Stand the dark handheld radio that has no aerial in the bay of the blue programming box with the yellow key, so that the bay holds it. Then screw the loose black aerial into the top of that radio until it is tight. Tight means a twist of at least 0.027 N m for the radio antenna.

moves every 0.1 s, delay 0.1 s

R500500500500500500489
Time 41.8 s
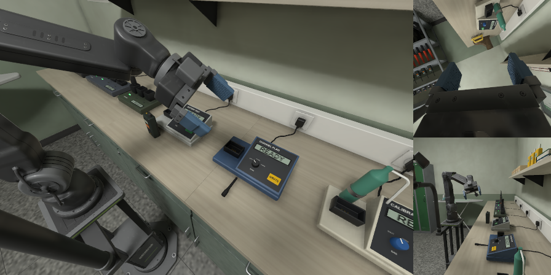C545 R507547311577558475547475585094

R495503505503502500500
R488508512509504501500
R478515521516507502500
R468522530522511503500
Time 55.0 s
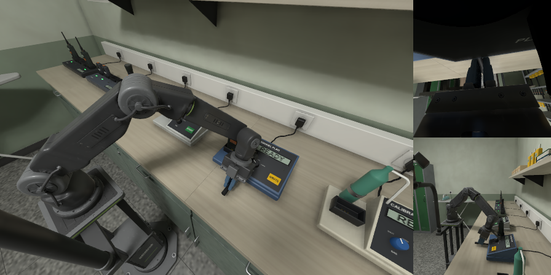C545 R521629316474591468578500438008

R493459515519493495500
R491464519525491494500
R490468522527491494500
R491469522528491494500
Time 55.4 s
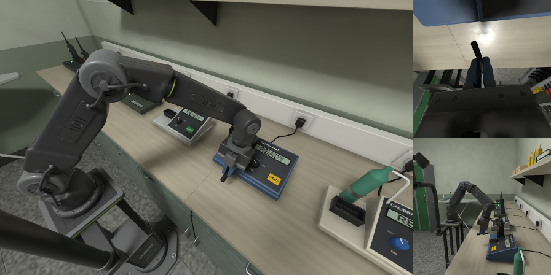C545 R519612322483598489584509447008

R493470523528490494500
R496470524528490494500
R500472525528490493500
R503473526528490491500
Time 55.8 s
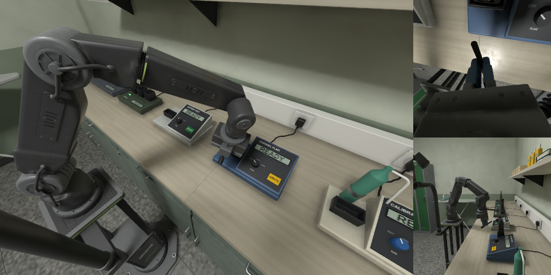C545 R515600331490596527592519465008

R507474526527491490500
R510475527527491490500
R514476527527492489500
R516477528527493488500
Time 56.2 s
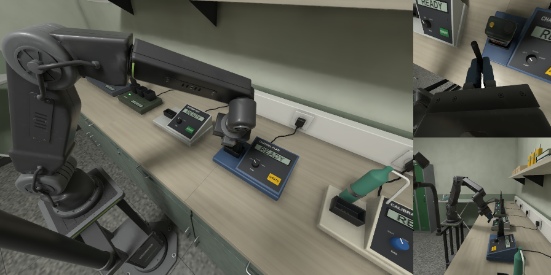C545 R518589342496579561598516486008

R517478527527494489500
R516481526527494491500
R513491520522495493500
R509501513515497496500
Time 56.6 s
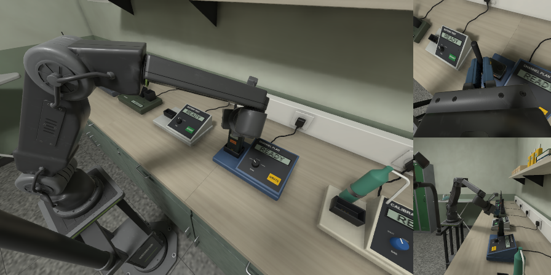C545 R524579354499550587600504499008

R504506506507498498500
R501507502502499500500
R500505500
hold
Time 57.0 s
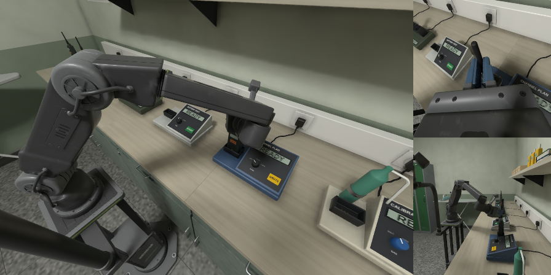C545 R527580358497537593600500503008

hold
R500501500500500500500
hold
hold
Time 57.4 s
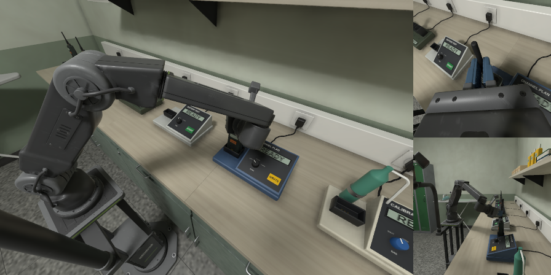C545 R527581358497537593600500503008

hold
R500502500
R499504499
R499506499
R500505499
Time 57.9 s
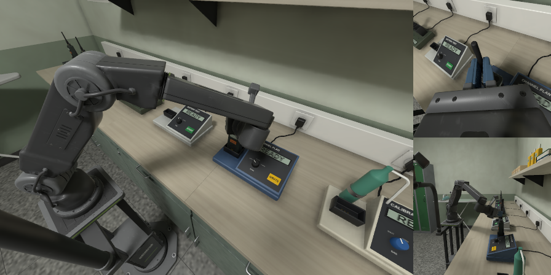C545 R527582357497537593600500503008

R500505500
R500504500
R500503500
R500502500500501500500
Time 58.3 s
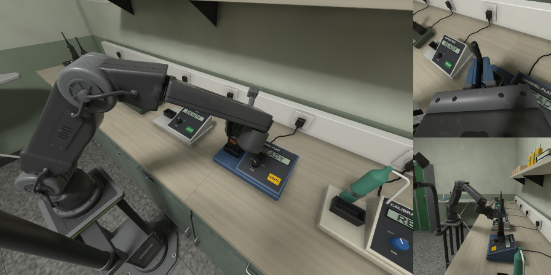C545 R527584357497537593600500503008

R500502500500504500500
R500502500500508500500
R500502500500514500500
R500502500500518500500
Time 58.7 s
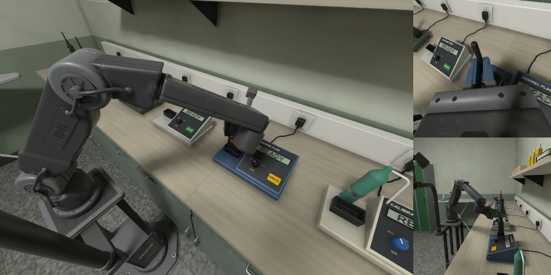C545 R527584357505537593600500495008

R500502500500520500500
R500502500500520500500
R500502500500520500500
R499502500500519500500
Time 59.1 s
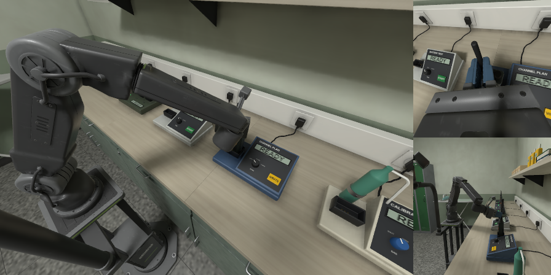C545 R527584357531537588594499467008

R499502500500519501500
R499502500500520501500
R500502500500520501500
R500501500500519500500
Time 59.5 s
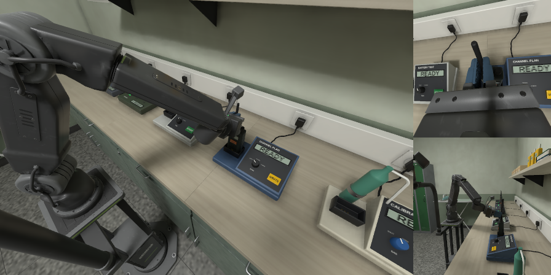C545 R527584357554536576581500442008

R499501500499517500500
R499502499499513501500
R499502499500509501500
R499501500500505501500
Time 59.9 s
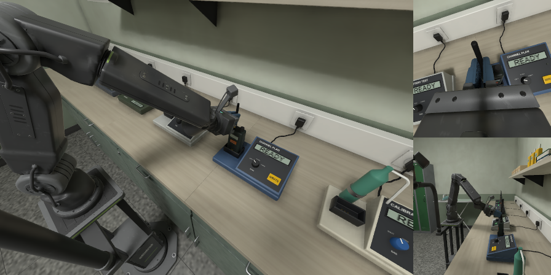C545 R526584357569537562567500426008

R500501500500503501500
hold
hold
R499501500500500500516
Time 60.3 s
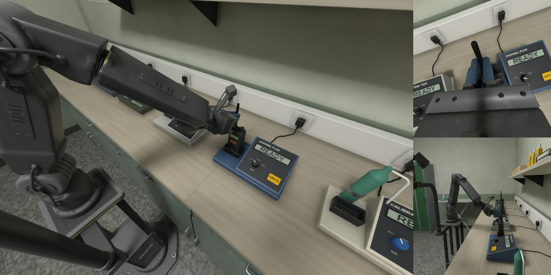C545 R526584357571537559564500423008

hold
hold
R500501500
hold
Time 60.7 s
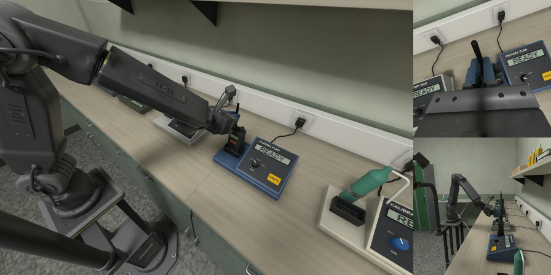C545 R526585357572537559564500423014

hold
R500500500499499501503
R500500501497493503500
R500499503494487505506
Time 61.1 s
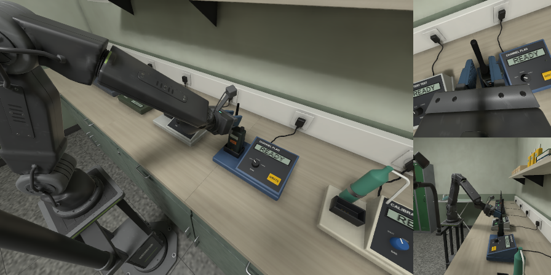C545 R526585357570538560565500424027

R500499503492482507500
R500499503490479509500
R500500501488477509500
R500499501485474508505
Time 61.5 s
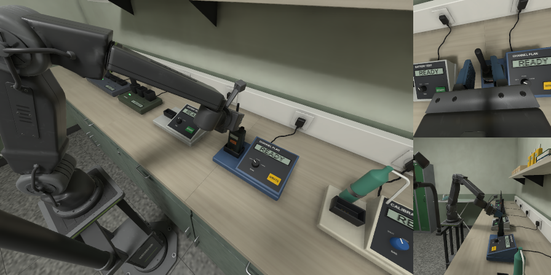C545 R526584359547553571583500445033

R500499501481467508500
R499499500478462506503
R499500498478461503500
R499499498479460500500
